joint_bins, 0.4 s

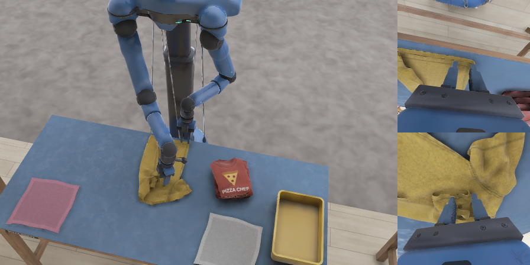R joints -36 38 50 -10 -87 87, 568 85 39, 11 -13 -98, 77 63 0, 37. L joints -31 -31 128 -9 -82 31, 291 130 29, 30 0 -95, 1 100 0, 28. Torso joints 686. Base. Camera 1587 454 1691, -63 -12 -77, -21 98 1

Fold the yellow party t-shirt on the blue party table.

128 131 113 128 140 130 101 128 128 128 128 128 128 77 128 128 128 128
